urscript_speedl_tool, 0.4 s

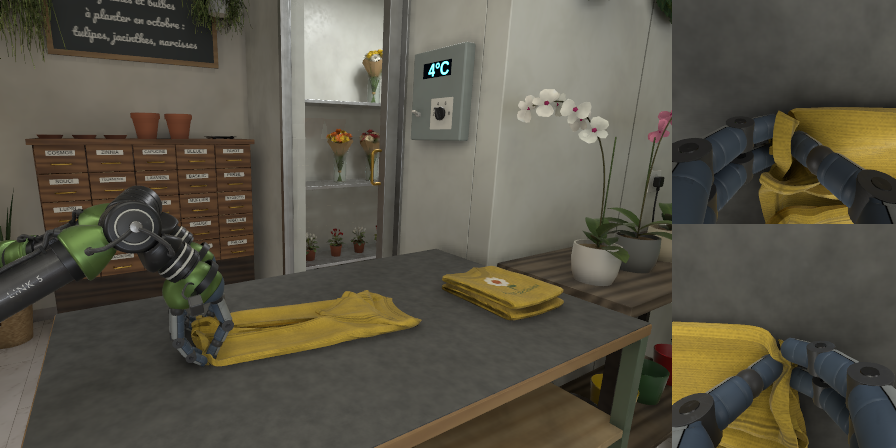R -210 347 594, 8 100 3, -89 9 -45, 1, tips 0 -10 146, 12 7 148, -12 9 148. L -254 347 704, 10 99 4, 95 -10 28, 4, tips 0 10 146, 12 -10 147, -12 -11 148. Base. Camera 1166, 0 22 98, 100 -1 0

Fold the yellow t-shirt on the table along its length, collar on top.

speedl(in_tool([-0.001, 0.000, 0.000, 0.00, 0.00, 0.00]), a=5) # right
rq_move(255) # right
set_thumb([0.000, -0.010, -0.002]) # right
set_index([0.000, -0.002, -0.002]) # right
set_middle([0.000, -0.003, 0.000]) # right
speedl(in_tool([0.000, 0.000, 0.000, 0.00, 0.00, 0.00]), a=5) # left
rq_move(255) # left
set_thumb([0.000, 0.007, -0.002]) # left
set_index([0.000, 0.014, 0.000]) # left
set_middle([0.000, -0.001, -0.002]) # left
set_base([0.000, 0.000, 0.000])
